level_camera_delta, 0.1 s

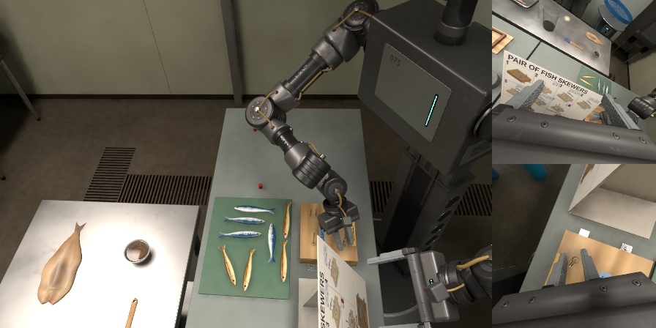R 204 1109 586, 21 88 -41, -89 0 -46, 26. L 187 749 289, -75 64 14, -3 -25 97, 110. Base. Camera 1164, -6 77 64, 100 8 0

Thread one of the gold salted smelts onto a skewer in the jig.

R499491501 L500500500500500500500 B500500500
